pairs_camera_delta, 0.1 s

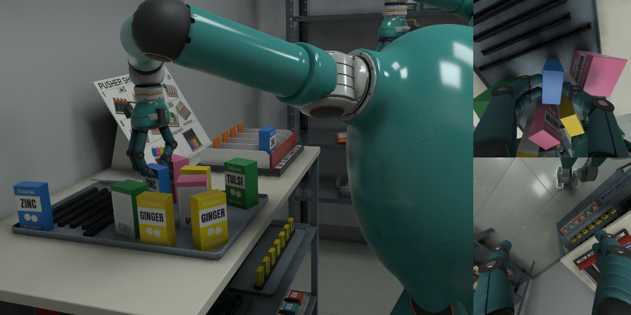R 417 -225 1322, 4 96 27, -86 18 -48, 126, tips 0 -75 146, 12 74 147, -12 74 147. L -177 21 1067, 4 96 26, 67 -22 71, 27, tips 0 23 146, 12 -21 148, -12 -22 147. Base. Camera 400, -4 -96 -27

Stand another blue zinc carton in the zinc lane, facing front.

R: position x=+0 y=+0 z=+0 | L: position x=+0 y=-4 z=-1 rotation rx=+0.0 ry=+0.0 rz=-0.1 grip=-15 thumb thumb_x=+0 thumb_y=-7 thumb_z=-3 index index_x=+0 index_y=+6 index_z=-3 middle middle_x=+0 middle_y=+4 middle_z=-2
